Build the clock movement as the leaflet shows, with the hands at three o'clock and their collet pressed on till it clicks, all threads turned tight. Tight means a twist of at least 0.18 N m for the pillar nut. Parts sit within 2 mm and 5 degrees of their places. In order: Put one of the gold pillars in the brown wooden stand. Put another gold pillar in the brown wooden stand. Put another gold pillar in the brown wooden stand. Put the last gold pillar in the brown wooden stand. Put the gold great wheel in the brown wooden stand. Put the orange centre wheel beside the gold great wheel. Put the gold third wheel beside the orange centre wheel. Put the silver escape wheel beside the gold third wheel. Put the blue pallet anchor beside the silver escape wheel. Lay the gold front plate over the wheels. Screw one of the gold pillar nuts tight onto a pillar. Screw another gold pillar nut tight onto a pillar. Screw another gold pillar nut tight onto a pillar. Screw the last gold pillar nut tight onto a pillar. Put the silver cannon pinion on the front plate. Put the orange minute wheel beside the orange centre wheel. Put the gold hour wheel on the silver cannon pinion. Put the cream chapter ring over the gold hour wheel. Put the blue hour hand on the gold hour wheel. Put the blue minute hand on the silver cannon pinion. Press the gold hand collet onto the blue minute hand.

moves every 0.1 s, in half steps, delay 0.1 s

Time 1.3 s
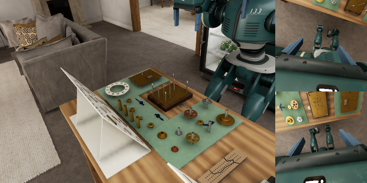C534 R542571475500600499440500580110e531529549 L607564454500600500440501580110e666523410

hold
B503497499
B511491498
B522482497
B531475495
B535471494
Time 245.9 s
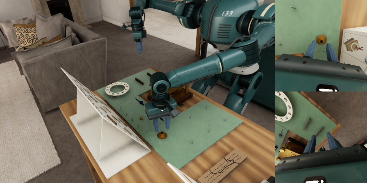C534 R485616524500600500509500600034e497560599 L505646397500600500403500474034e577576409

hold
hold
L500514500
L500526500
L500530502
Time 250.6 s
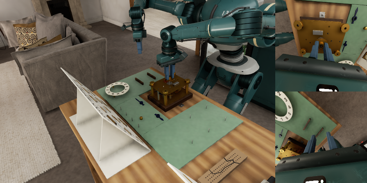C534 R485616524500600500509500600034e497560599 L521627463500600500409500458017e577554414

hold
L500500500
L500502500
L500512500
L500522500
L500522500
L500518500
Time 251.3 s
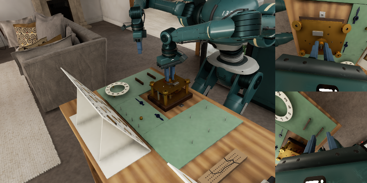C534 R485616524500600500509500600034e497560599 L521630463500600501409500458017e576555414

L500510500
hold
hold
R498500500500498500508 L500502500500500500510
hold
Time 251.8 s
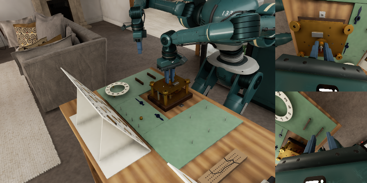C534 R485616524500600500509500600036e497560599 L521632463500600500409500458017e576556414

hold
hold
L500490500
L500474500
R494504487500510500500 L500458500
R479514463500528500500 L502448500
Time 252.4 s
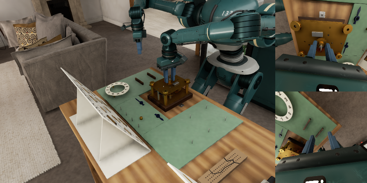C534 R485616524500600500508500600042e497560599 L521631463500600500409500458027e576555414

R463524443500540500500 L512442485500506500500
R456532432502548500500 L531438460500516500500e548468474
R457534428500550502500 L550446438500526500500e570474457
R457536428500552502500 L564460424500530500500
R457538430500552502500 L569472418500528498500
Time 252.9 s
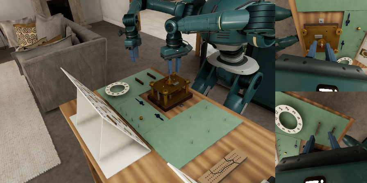C534 R477621511500600500538499593042e491559583 L525616457500600500406500465027e586549409

R456542432500552502500e486506424 L571480416500528498500
R458550434498552502500e488512422 L574486415498530498500
R462556439498552502500 L574490413498530500500
R470560452500548502500 L572494414500528500500
R478560469500542502500 L572498414500528498500
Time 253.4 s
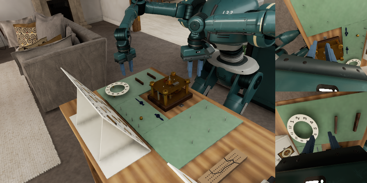C534 R467632493500600500576500565042e487562563 L544610436500600500400500491027e611551396

R488548484500530502500 L574504413498530498500e599526485
R495522493498514502500 L572512414498530500500e596530492
L562520427498526500500e581532496
L547530446498520498500
R500500500 L526528469500514498500
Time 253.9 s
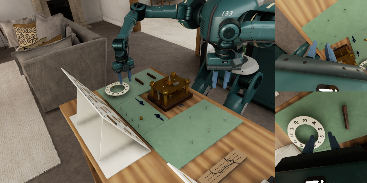C534 R463643487499600500590501543042e487567556 L563612411499600500402499519027e637559392

L510516487
hold
hold
hold
R500518502
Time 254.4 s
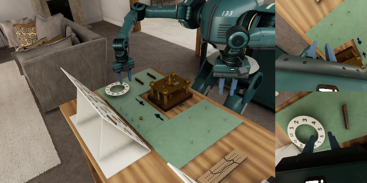C534 R463643487499600499590501543042e487567557 L567615407500600501403500526027e641562392

R500534502
R500538502
R500530500
R500516500
R500506500
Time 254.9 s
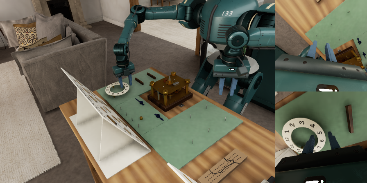C534 R463651488499600499590501543042e486570556 L567615407500600500403500525027e641562392

hold
hold
R500500498500500500460
R500500498500500500460
R500500500500500500462
hold
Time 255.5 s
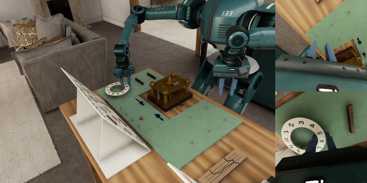C534 R463651487499600499590501543025e486571555 L567615407500600500403500525027e641562392

hold
hold
R500492500
R500480500
R504452499500498500500
R510422497500492500500
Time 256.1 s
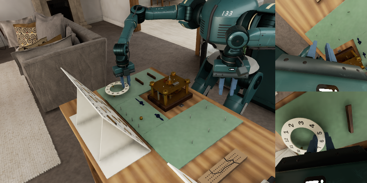C534 R463649488499600499590501543023e486570556 L567615407500600500403500525027e641562392

R525402493500486500500e507448511
R542400489500484500500
R558410485500484500500
R573422483500486500500
R583436481500486500500
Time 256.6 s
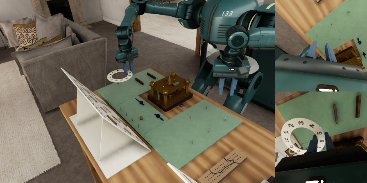C534 R471626486499600499585501553023e488558559 L567615407500600500403500525027e641562392

R592448478500484500500
R596460476502484500500
R600468475500486500500e514466472
R604476475500486498500
R606484475500484500500
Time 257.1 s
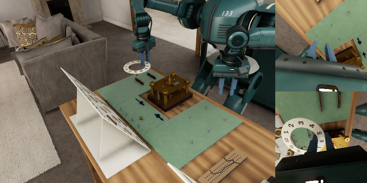C534 R495613480499600500577501564023e491550555 L567615407500600500403500525027e641562392

R604494475500484500500
R606504473500484500500
R596518476500486498500
R581534480498488500500
R552546489498490500500
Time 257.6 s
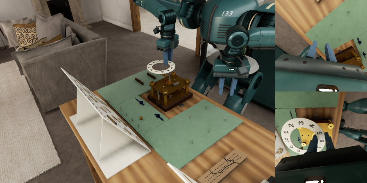C534 R523613473499600500567500574023e495546542 L567615407500600500403500525027e641562392

R523552495e501516476
R504550499e498516488
R500542500
R498528500
hold
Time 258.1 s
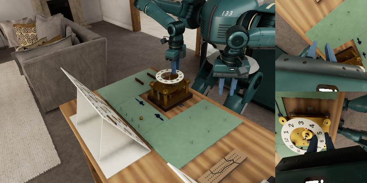C534 R530626471500600500564501577023e495550535 L567615407500600500403500525027e641562392

R500502500
R500498500
hold
hold
hold
R498498500
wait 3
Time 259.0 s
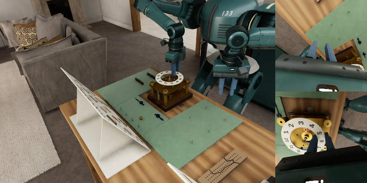C534 R530627471500600499564501577023e495551535 L567615407500600500403500525027e641562392

R502510500498500498500
R502520500496500498500
R500522500496500498500
R500518500
R500510500
R500504500
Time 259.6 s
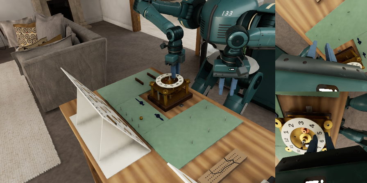C534 R530631471502600498564501577023e494553536 L567615407500600500403500525027e641562392

hold
hold
R500504500500500500510 L500500498500500500507
hold
hold
hold
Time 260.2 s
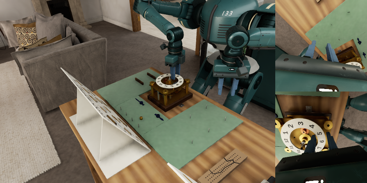C534 R530632471501600497564501577033e494554536 L567615407500600500403500525034e641562392

R500492500 L485504506500498500500
R500478500 L460510513500492500500
R488460513500496500500 L433516520500486500500
R469444534500486500500 L416522523500482500500
R452442558500478500500 L410526529498480500500
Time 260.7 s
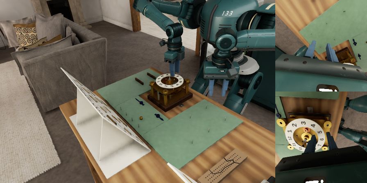C534 R528626473501600497562501578033e494552538 L557618410500600501402500519034e633561391

R440450571500474500500 L405528530500478500500e400492511
R435464578502474500500 L406528528500478502500e403494518
R433470580502474500500 L406530526500480502500e404498524
R433474580502474500500 L408534526500480500500e406510528
R431478582502474500500e507508600 L408536528500478500500
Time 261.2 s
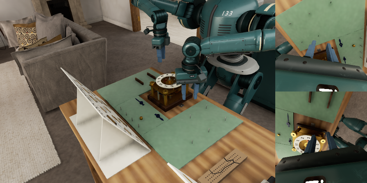C534 R512615492501600498543501590033e490550563 L533625417500600500400500500034e607559395

R431484582502474502500 L410538527500478502500
R431488582502474502500 L412542525500480502500
R429494582502474500500 L416550525500480502500
R429500582502474500500 L422558524500480502500
R440510571502476502500 L439562516500482502500
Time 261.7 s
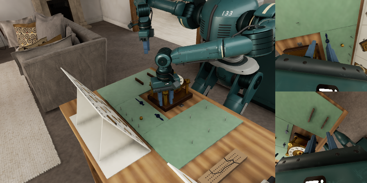C534 R493611514501600499520501598033e494556588 L510637425500600500402500481034e583566405

R457522551502482502500 L464556510498486500500
R474524529502488500500 L484540502498490502500
R488514513 L494520499
hold
hold
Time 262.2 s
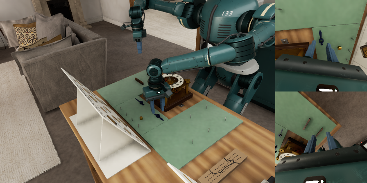C534 R485615524500600500508500600033e497562599 L503647427500600500404500471034e574573412

hold
hold
L500516500
L500534500
L500540500500500498500
L500530500
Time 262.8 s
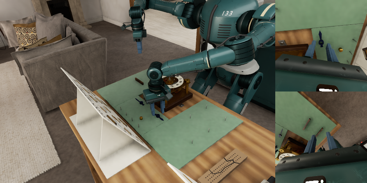C534 R485615524500600500509500600033e497562599 L503650427500600500404499471034e574575412

L500516500
hold
hold
hold
L500500500500500500466
hold
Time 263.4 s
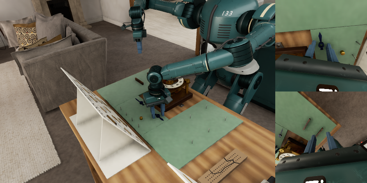C534 R485615524500600500509500600033e497562599 L503655427500600500404500471034e573578413

hold
hold
hold
hold
L500488500
L500468500
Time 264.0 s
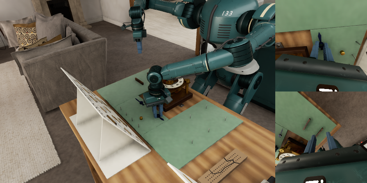C534 R485615524500600500509500600033e497562599 L503655427500600500404500471016e573578413

L500448500502480500500
L500440502500448500500
L501438504500422500500
L503436508500412500500e504454501
L505436509500412500500
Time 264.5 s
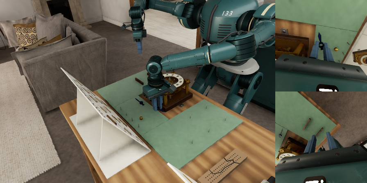C534 R485615524500600500509500600033e497562599 L503644427500600500414500449016e575571412

L506438515500412500500
L510442517500414500500
L511442524500412500500
L514446530502412498500
L517450537502412498500
